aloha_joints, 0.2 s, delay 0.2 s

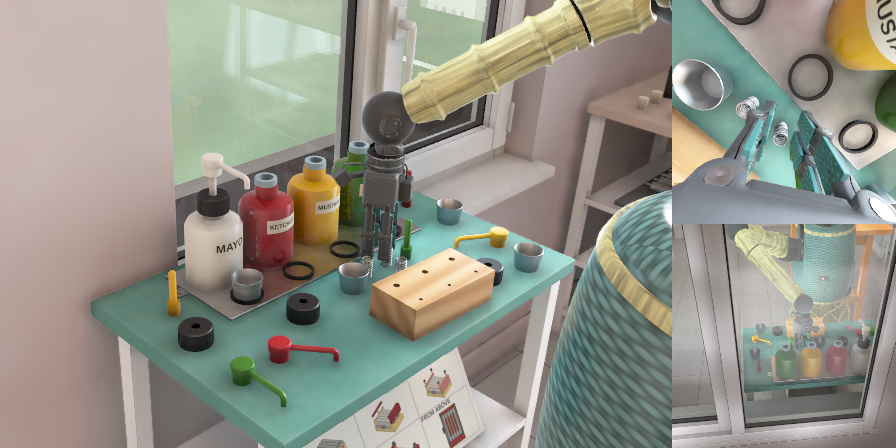R joints 127 26 44 105 -61 -58 15, 724 -98 39, 1 0 -100, 67 -74 1, 31. Torso joints 454. Camera -298 719 751, 72 -51 -46, -56 -83 5
[2.213, 0.463, 0.763, 1.839, -1.073, -1.021, 0.262, 0.28, 0.454]

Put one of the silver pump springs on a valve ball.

[2.217, 0.464, 0.764, 1.838, -1.069, -1.025, 0.258, 0.14, 0.454]
